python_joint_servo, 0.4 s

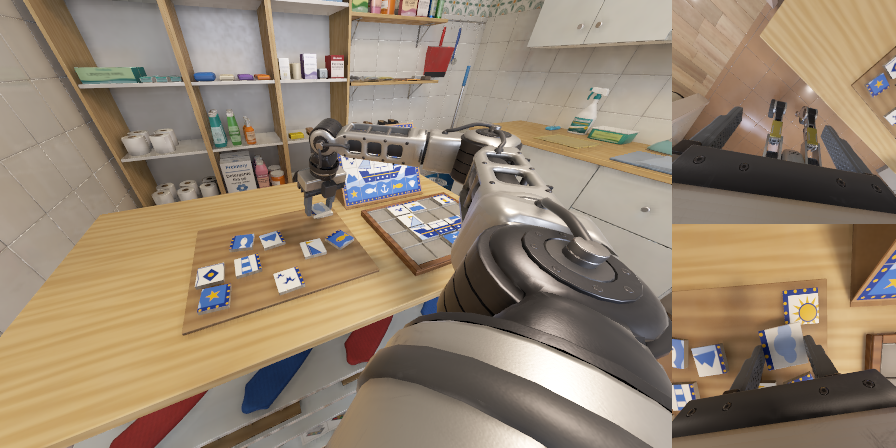R joints 96 78 -95 96 -98 78 39, 463 -457 65, 25 -9 -96, -35 -94 0, 54. L joints 128 39 -99 105 -58 98 -115, 377 145 246, 0 0 -100, 0 -100 0, 110. Torso joints 382. Base. Head -52 36. Camera 94 -69 391, 50 -64 -58, -78 -62 0
right.servo_j([1.676, 1.365, -1.658, 1.683, -1.717, 1.369, 0.688])
right.gripper.move(0.054)
left.servo_j([2.238, 0.686, -1.722, 1.824, -1.005, 1.712, -2.002])
left.gripper.move(0.110)
torso.move(0.382)
base.move(0.000, 0.000, 0.000)
head.move(-0.902, 0.621)

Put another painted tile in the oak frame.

right.servo_j([1.657, 1.586, -1.619, 1.682, -1.798, 1.479, 1.056])
right.gripper.move(0.045)
